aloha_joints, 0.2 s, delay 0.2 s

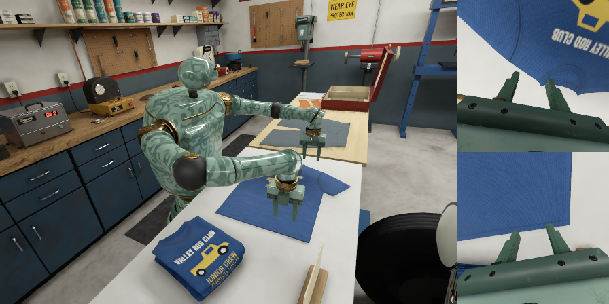R joints 107 33 -103 89 -114 95 -66, 572 -168 71, -1 0 -100, 100 6 -1, 51. L joints 82 43 -64 91 118 -125 0, 576 262 73, 0 0 -100, -100 -6 0, 51. Torso joints 239. Base. Camera 732 -768 631, -46 77 -45, 88 48 -8
[1.423, 0.750, -1.120, 1.582, 2.057, -2.176, -0.003, 0.46, 1.876, 0.573, -1.799, 1.560, -1.997, 1.658, -1.159, 0.46, 0.239, 0.000, 0.000, 0.000]

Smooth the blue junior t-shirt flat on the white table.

[1.395, 0.741, -1.098, 1.568, 2.023, -2.160, -0.092, 0.46, 1.856, 0.573, -1.794, 1.540, -2.009, 1.641, -1.107, 0.46, 0.239, 0.000, 0.000, 0.000]
